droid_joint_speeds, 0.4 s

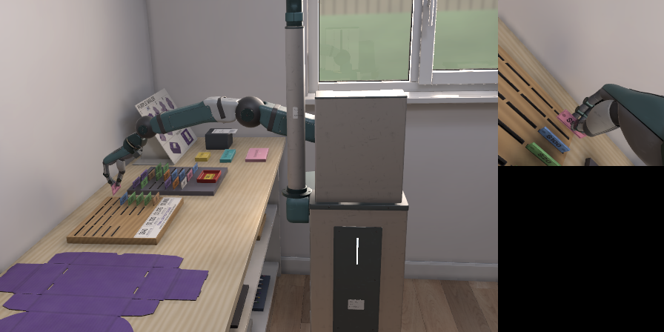R joints -85 65 39 32 -7, 116 807 93, 9 10 -99, -2 100 10, 0, tips 15 40 125, 24 54 125, 6 54 126. Torso joints 532. Base. Camera -1537 92 698, 94 14 -31, 13 -99 -4

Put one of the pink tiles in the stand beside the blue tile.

[-0.01, 0.06, 0.08, -0.19, -0.06, 1.00, 0.000, 0.000, 0.000, 0.000, 0.000, 0.000, 0.000, 0.000, 0.000, 0.000, 0.000, 0.000, 0.000]
